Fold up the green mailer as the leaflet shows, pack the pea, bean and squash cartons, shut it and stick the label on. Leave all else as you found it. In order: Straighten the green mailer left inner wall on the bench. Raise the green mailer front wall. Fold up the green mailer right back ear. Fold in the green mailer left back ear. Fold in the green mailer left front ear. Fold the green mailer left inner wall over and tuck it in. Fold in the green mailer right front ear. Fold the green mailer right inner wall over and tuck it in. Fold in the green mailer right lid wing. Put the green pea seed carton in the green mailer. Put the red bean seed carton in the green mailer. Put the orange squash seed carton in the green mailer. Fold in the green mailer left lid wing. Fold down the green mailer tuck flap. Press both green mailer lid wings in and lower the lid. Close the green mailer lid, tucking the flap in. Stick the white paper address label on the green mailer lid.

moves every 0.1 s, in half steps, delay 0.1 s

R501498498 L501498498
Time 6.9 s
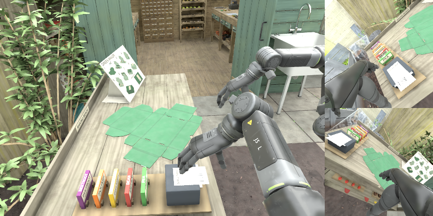C531 R571616447500600500400500509096t515488623i521606624m504606625r487607622l472604602e672577459 L524616363500600500600500491096t515512623i521394624m504394625r487393622l472396602e552584282

R502494497 L502494497
R502484497e499502509 L504484498e498502506
R504472498e499496516 L504470498e500500507
R504460498501500503500e499484519 L504460498e503490509
R504452498e498472518 L504452498501500503500e508478510
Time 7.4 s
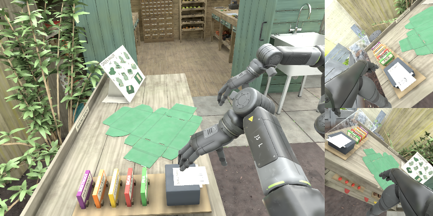C531 R572612447500600500400500509096t515488623i521606624m504606625r487607622l472604602e672577461 L525612363500600500600500491096t515512623i521394624m504394625r487393622l472396602e552584283

R502444497e493466517 L504444498e510472510
R499440497e491464516 L501440498e511468512
R499440497e491464513 L499442497e510466510
R499450497e495464511 L499452497e509468508
R499454497e496464509 L499454497e510468507
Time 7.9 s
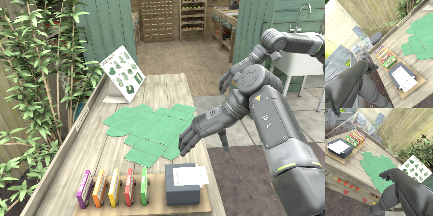C531 R572598446499600500400499509096t515488623i521606624m504606625r487607622l472604602e670569465 L525598363499600500600501491096t515512623i521394624m504394625r487393622l472396602e555576285

R499454497e496464509 L499456497e509466508
R499452497e494464508 L499454497e509464508
R499454497e495464507 L501456498e507466507
R499458497e495466507 L501460498e507468507
R499458497e495466507 L499460497e507468507
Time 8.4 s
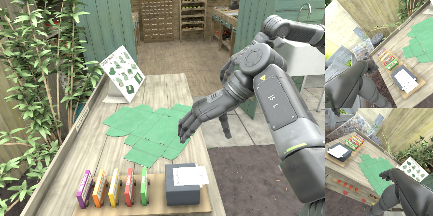C531 R572587446499600500400499509096t515488623i521606624m504606625r487607622l472604602e669559467 L525587363499600500600501491096t515512623i521394624m504394625r487393622l472396602e557568286

R499454497e495464507 L499456497e506468509
R499452497e493464507 L498454496501500498500e505466511
R498452499501500498500e494462505 L499452497e505466511
R498456499e494466505 L498458499e503470509
R499460497e494468505 L498460499e502472511
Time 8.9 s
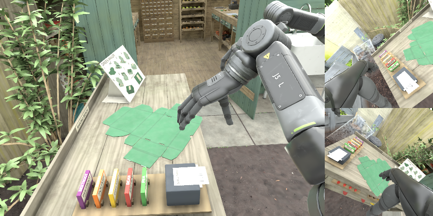C531 R572576447500600500400500509096t515488623i521606624m504606625r487607622l472604602e668550468 L525576363500600501600500491096t515512623i521394624m504394625r487393622l472396602e558560288

R499456497e495468507 L499458497e502472511
R499454497e497466505 L501456498e501472513
R499460497e497468505 L501464498e501480513
R499472497e498478503 L499474497e499490512
R499486497500500500500e498492503 L501486496e499502512
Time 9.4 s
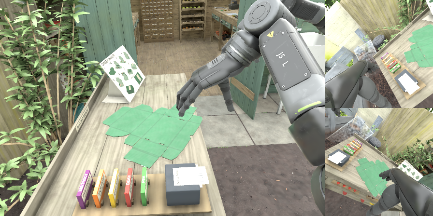C531 R571566447500600500400500509096t515488623i521606624m504606625r487607622l472604602e666542470 L524566363500600501600500491096t515512623i521394624m504394625r487393622l472396602e559553290

Re498504503 Le500508510
R502496497
hold
hold
hold
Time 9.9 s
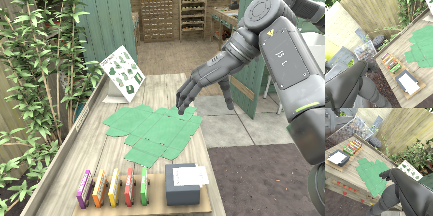C531 R571566447500600500400500509096t515488623i521606624m504606625r487607622l472604602e666541470 L524566363500600501600500491096t515512623i521394624m504394625r487393622l472396602e558554291

hold
B501496499
B503491498
B505485497
L501500506498500499500 B507480496
B509475495
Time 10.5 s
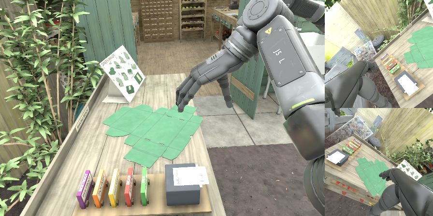C531 R571565450500600500400500510096t515488623i521606624m504606625r487607622l472604602e666541474 L524565367500600501600500491096t515512623i521394624m504394625r487393622l472396602e557554295

L499498502 B510469494
B511465493
B513461493
B515456492
B516452491
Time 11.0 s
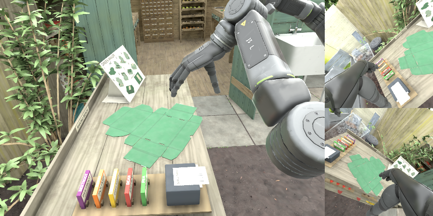C531 R570566470500600500401500512096t515488623i521606624m504606625r487607622l472604602e665541491 L520565388500600500599500488096t515512623i521394624m504394625r487393622l472396602e553554315

B516450490
B517447489
B518445489
B519442489
B519442489
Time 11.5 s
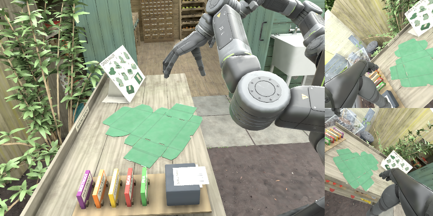C531 R569566502500600500401500516096t515488623i521606624m504606625r487607622l472604602e664541519 L516565422500600500599500485096t515512623i521394624m504394625r487393622l472396602e545554348

B519441488
B519441488
B520441488
B520442489
B519443489
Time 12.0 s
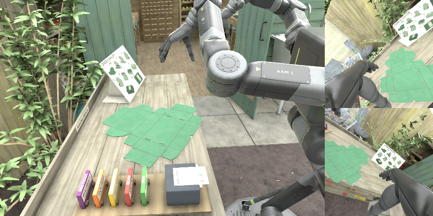C531 R569566539500600500402500520096t515488623i521606624m504606625r487607622l472604602e665541551 L513565461500600500598500480096t515512623i521394624m504394625r487393622l472396602e539554385

B517445490
B517448490
B516453490
B515455491
B513459492
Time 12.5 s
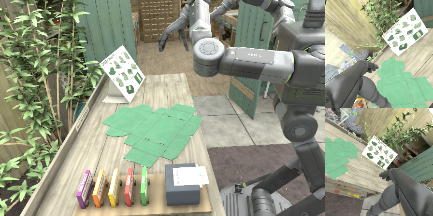C531 R570566572500600500403500524096t515488623i521606624m504606625r487607622l472604602e667541580 L511565497500600500597500476096t515512623i521394624m504394625r487393622l472396602e534554419

B512464493
B511468493
B509472495
B507478496
B505484497
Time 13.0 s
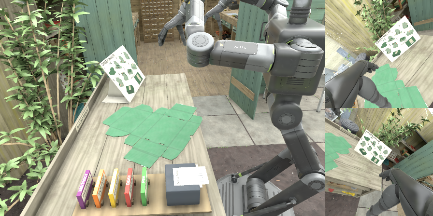C531 R572566594500600500404500527096t515488623i521606624m504606625r487607622l472604602e669541600 L511565520500600500596500474096t515512623i521394624m504394625r487393622l472396602e532554442

B504489498
B502494499
hold
hold
hold
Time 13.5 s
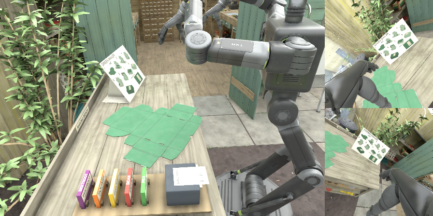C531 R573566599500600500404500527096t515488623i521606624m504606625r487607622l472604602e670541605 L511565526500600500596500473096t515512623i521394624m504394625r487393622l472396602e531554448

hold
hold
hold
hold
hold
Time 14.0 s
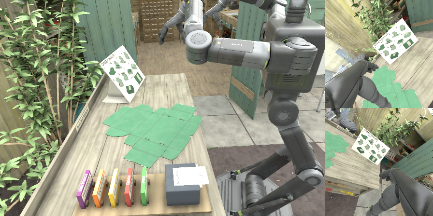C531 R573566599500600500404500527096t515488623i521606624m504606625r487607622l472604602e670541605 L511565526500600500596500473096t515512623i521394624m504394625r487393622l472396602e532554449

L501498496
Re497514505
Re486532513
Re480548518
Re479546517
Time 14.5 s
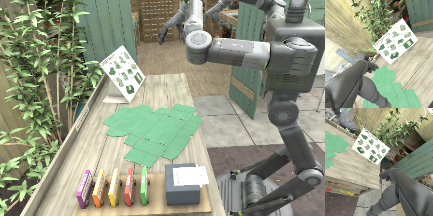C531 R573566599500600500404500527096t515488623i521606624m504606625r487607622l472604602e669544606 L511565526500600500596500473096t515512623i521394624m504394625r487393622l472396602e532554449

Re478540514
R492510487t500505501i500495501m500495500r500495500l500497502e471540514 L494510481500502500500t500495501i500505501m500505500r500505500l500503502e493500478
R473536465501498498500t500510501i500490501m500489500r500489500l500492504 L477538452500508500500t500490501i500510501m500511500r500511500l500508504e483506437
R455558445499496497500t500511501i500488501m500488500r500488500l500491504e430570520 L462560425499514497500t500489501i500512501m500512500r500512500l500509504e478524405
R447570436499496497500t500513500i500488500m500488500r500488500l501492504e415582517 L454570412501516496500t500487500i500512500m500512500r500512500l501508504e483542398
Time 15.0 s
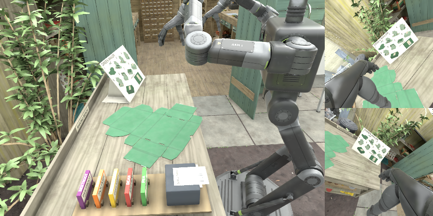C531 R571569597500600500404500527092t515493624i521600625m504601625r488601622l472601604e661555610 L509568523500600500596500471092t515507624i521400625m504399625r488399622l472399604e530554443

R445572438499496497500t500512500i500489500m500488500r500488500l501494503e418580509 L453574414501514496500t500496500i500501500m500501500r500506500e491554404
R448570442499496497500t500512500i500489500m500488500r500488500l500490502 L456572419499514497500t500483500i500508500m500504500r500505500l500505502
R452568443499496497500t500504500i500499500m500499500r500494500 L459570418498516499500t500497500i500503500m500504500r500503500
R453570441501496498500t501517499i500493500m500497500r500496500l500493500 L460570417498516499500t500488500i500506500m500504500
R453568441501496498500t500503500i500496500m500496500r500497500l500498500 L457568417499514497500t500505500i500499500m500502500
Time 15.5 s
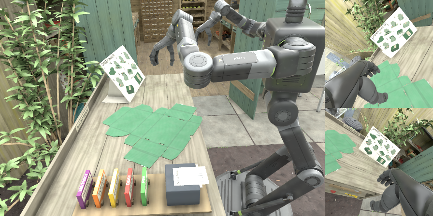C531 R557587583503600499403503524058t515510624i521583626m504584625r488583622l472585609e640574612 L498587502502600499591497458062t515489625i521413626m504410625r488411622l472409609e528567418

R452570440t500501500l500498500 L456570416499514497500i500499500m500501500
R452570440498496499500 L456570416499514497500
R450570439498496499500 L456570416498516499500
R450570442499496497500m500499500 L456570416500516500500e527526436
R450570442501496498500 L456570416500514500500e528518439
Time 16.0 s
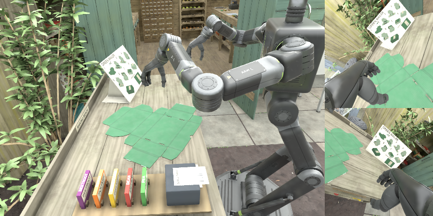C531 R545605568504600499402505520050t515515624i521580626m504580625r488580622l472582609e624588607 L486605482504600497585495447066t515494625i521413626m504412625r488412622l472410609e533577399

R452570443501496498500 L455570418498514499500e527520450
R452570443500496500500 L456570419498514499500e524520461
R452570443498496499500 L456570419499514497500
R450570442498496499500 L456570419498514499500
R452568443501496498500e455548445 L455568421500514500500
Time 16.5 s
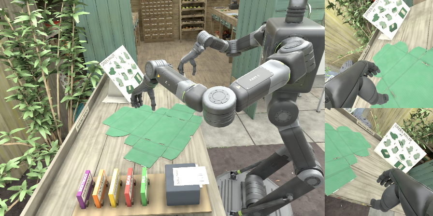C531 R532623554507600499402507517050t515514624i521579626m504579625r488580622l472582609e611600597 L475623461506600496577493437066t515494625i521413626m504412625r488412622l472410609e540582387

R452570443501496498500 L456570419498516499500
R452570443 L456570419498516499500
R451570444500496500500 L455568421497516501500
R451570444498496499500 L454570422497514501500
R451570444498496499500 L456568423497514501500
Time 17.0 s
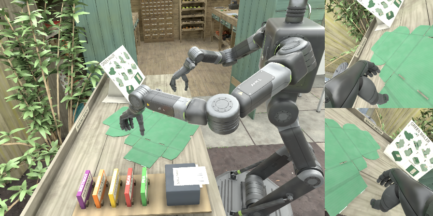C531 R519642539509600499401509514050t515514624i521579626m504579625r488580622l472582609e600610583 L463642441506600494568491427066t515494625i521413626m504412625r488412622l472410609e542587386

R461558454 L464556436497512501500
R481530475 L482530463499508502500
R496506495
hold
R503496502500500500500
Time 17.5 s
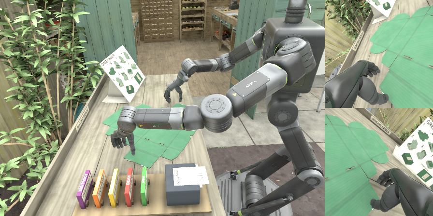C531 R511653530510600499401510512050t515514624i521579626m504579625r488580622l472582609e595614574 L456653428506600493562491422066t515494625i521413626m504412625r488412622l472410609e540590392

hold
hold
hold
hold
L503494502
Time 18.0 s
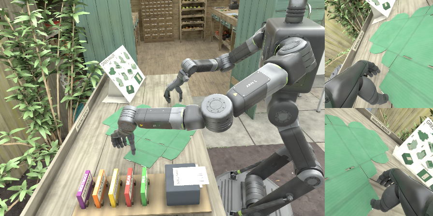C531 R511653530510599499401510512050t515514624i521579626m504579625r488580622l472582609e594614574 L456653428506600493562491422066t515494625i521413626m504412625r488412622l472410609e540590392

R505496503 L505492503
R505496503
hold
hold
R502520501 L502518501
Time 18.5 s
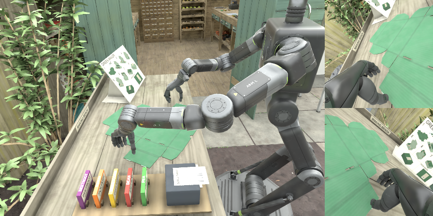C531 R511653530510600499401510512050t515514624i521579626m504579625r488580622l472582609e595614574 L456652428506600493562491422066t515494625i521413626m504412625r488412622l472410609e540590392

R502538501 L502538501
R504544501 L502542504
R504532501 L504530501
R512518496 L516516494
R520510492 L533508484
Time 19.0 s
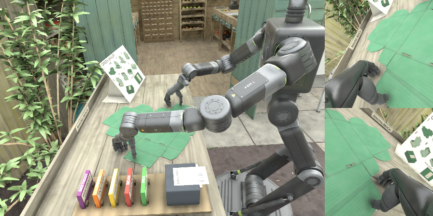C531 R511660530509600499401509512050t515514624i521579625m504579625r488580622l472582609e596617573 L456660429505600493562491422066t515494625i521413626m504413625r488412622l472410609e540593396

R525510488 L550508476498498499500e533502435
R527510489499498497500 L561508474498492496500
R525510495501490496500i501496500 L569508477498486496500i501503500
R521510505501482496500i501495500 L575508479498482496500i501504500m500501500
R520510509501478496500i501493500 L591508478498480496500i501505500
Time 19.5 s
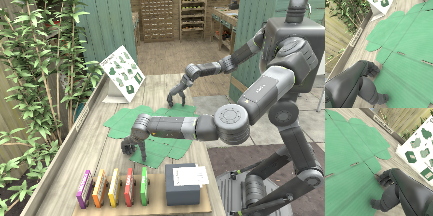C531 R515660529508600499401508508052t515514624i521584625m504579625r488580622l472582609e599618574 L468660424505600494567492426068t515494625i521411625m504411625r488412622l472410609e548593380

R519510511501478496500i501492500 L604508477498478496500m500502501
R519508511501478496500e507486525 L611508477498478496500
R519508508501478496500i500492500 L612508478498478496500i500503500m500503501
R517508507501478496500i499492499 L614508479499476494500
R515508506501478496500 L616508480497476493500i500499500
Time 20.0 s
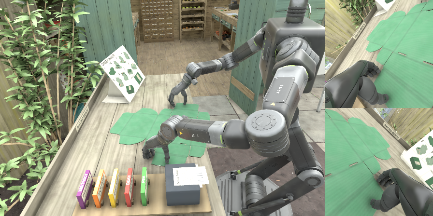C531 R518660531508600501401508490050t515514624i522580626m504579625r488580622l472582609e602615579 L491660418505600495580493440066t515494625i521415625m503411625r488412622l472410609e564587361

R514508505501478496500 L615508485497476493500
R513508502501478496500i500501500 L613508488499476494500i500498500m501504500
R513508499501478496500i500504501 L597510489499478494500i499499500m501505500
R513508499501478496500i500505501 L581508492499482494500
R512508496499476497500i500504501 L568508493497486493500m501504501
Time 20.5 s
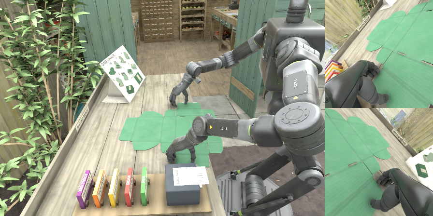C531 R520660531508600503404508472049t515514624i521576625m504580625r488580622l472582609e603613583 L516660415506600497590493457067t515494625i521410625m504413625r488412622l472410609e577576350

R511508495499478497500i501504501 L559508495497488493500i500503501
R509508494501486496500i501503500 L541508497m500502501
Li500504501m500501501
Ri502502500 Li501505501
Li501505500
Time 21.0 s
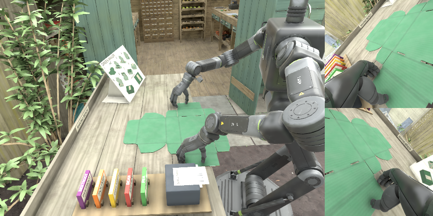C531 R521660531508600504408509461050t515514624i520580625m504579625r488580622l472582609e603611584 L524659415507600497593492463067t515494625i520410626m504414625r488412622l472410609e580572348

Li501506500
R504508501 L507510500i501506500m500500501
R504508505m500501500 L502510504 B499500503
R502508511501500498500i501501501 L496510509498502496500 B497500506
R503508517501502498500 L490510515498504496500m500500501 B495500508
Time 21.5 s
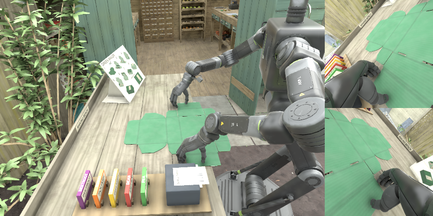C531 R521660530508600503409509460050t515514624i521579625m504579625r488580622l472582609e603611584 L524659415507600497593492463065t515494625i521414626m504414625r488412622l472410609e581572348

R503508524502504497500 L485510519498504496500m499499501 B494501510
R502510528502506497500 L480510525499506494500m499499500 B492501514
R500510532501508496500 L474510531499506494500i500501499 B491500516
R501510534501508496500 L470510533498508496500 B490500518
R502510540501508496500 L467508538498508496500i499501500 B489501519
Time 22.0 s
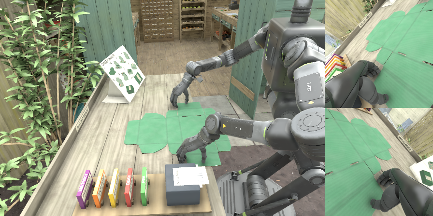C531 R521660530507600503408508461050t515514624i521580626m504580625r488580622l472582609e603610584 L525660415507600497593492463066t515494625i521414625m504412625r488412622l472410609e586579348

R499510543502508497500 L463508540498508496500e461536529 B489501521
R499510543502508497500i501500500 L460508540499510497500i499500500m500501501 B488500521
R500510546502510497500 L458508544499510497500i500499500 B487500522
R500510549502510497500 L457508545498510496500 B487501523
R500510549501510496500 L458508547498510496500 B488501523
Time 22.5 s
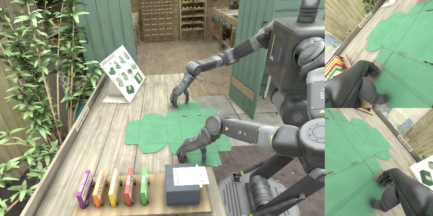C531 R521660530507600503408508461051t515514624i521581625m504580625r488580622l472582609e604609584 L525660415507600497593492463066t515494625i521414625m504412625r488412622l472410609e594588349

R500510546501510496500 L459508545498510496500i500499501 B488500522
R499510543502508497500i500498500 L460508543499510497500m500502502 B488500521
R501510544502508497500 L462508542499508497500i500498501 B489500521
R500508542502508497500 L466510539499508497500i500498500 B490501519
R501508537502508494500i501497500 L469510534498508496500 B490501517
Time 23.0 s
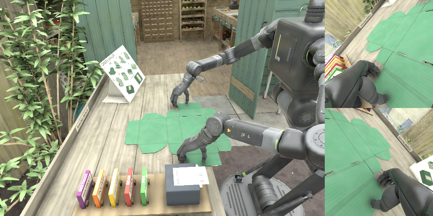C531 R521660530507600503408508460051t515514624i521581625m504580625r488580622l472582609e604607583 L525659415507600497593492464067t515494625i521413626m504412626r488412622l472410609e600595353

R501508534503506495500 L472510530498508496500 B491500515
R502510528502506497500i500496500 L479510524498506496500 B493500513
R503510524i500495500 L485510521499504494500m501501500 B495500510
R502510518 L489510516 B496500507
R503508514502502497500i500494500 L495510511501502496500 B497500505
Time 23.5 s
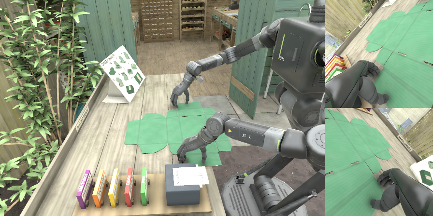C531 R521660530507600503408508460051t515514624i521581625m504580625r488580622l472582609e604606583 L525659415507600497593492463066t515494625i521413626m504413625r488412622l472410609e603598357

L500510507499502497500
hold
Ri500495500
hold
Ri499495500 Li501499499
Lm500499500
hold
Li501499500m500498501
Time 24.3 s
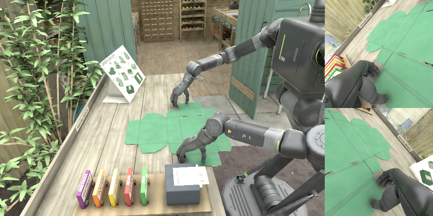C531 R521660530507600503408508461050t515514624i521579625m504580625r488580622l472582609e604605583 L525660415507600497593492463065t515494625i521413625m504414625r488412622l472410609e604599358

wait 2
R497476501500500500500 L497476501500500500500m501497502
R501458496499500502500 L498458503500502500500i500499501
R528454473496494509500i500501500 L503456517498514499500i499500501m500499500
R570476451494490515500i500503500 L518476530498530496500i499501500m499501499
R592486437491490520500i500504500 L525488541498538496500
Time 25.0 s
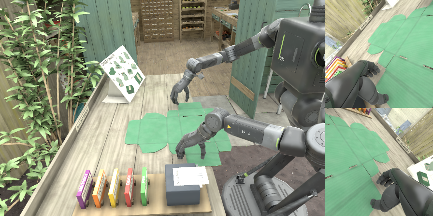C531 R522654529505600502409505459048t515514624i521576625m504580625r488580622l472582609e605604585 L524654416507600497591492460068t515494625i522412626m505411626r488412622l472410609e603597357

R597490433487492523500 L525492544498540496500
R594492434486494524500 L523494548498538496500
R593494435487496525500 L519494550499538497500
R595496437486500527500 L519496554498538499500
R595500437486504527500 L517498556498538499500
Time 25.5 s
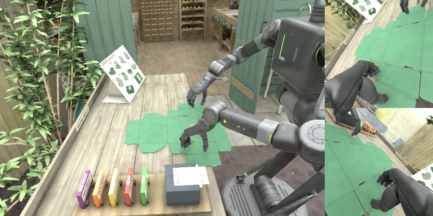C531 R545652512485599492413483454050t515514624i521579625m504580625r488580622l472582609e621610590 L530652427509599492573488433066t515494625i521413625m504412626r488412622l472410609e599596360

R592506440485508529500 L516498557500538500500
R589514442484510530500 L516500562502540501500
R573520453485510533500 L515502566502538501500
R557526464486510534500e631542437 L513502570502538501500
R537534475487510537500e633534424 L511502573503538499500
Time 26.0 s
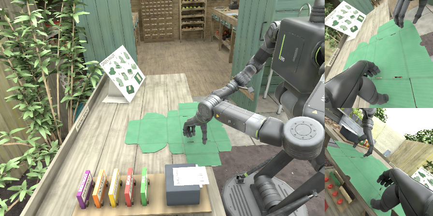C531 R566654497460590481418456464050t515514624i521579625m504580625r488580622l472582609e649624581 L533653442505599490546488412066t515494625i521413625m504412626r488412622l472410609e592598368

R525542481488508535500 L509506572504538501500
R510538490492504526500 L506508555504528501500
R498530496496502517500 L504510537502518501500
R486516500494502515500e544512426 L503510524502512501500
R486516500495500514500e536512427 L501512523502510501500
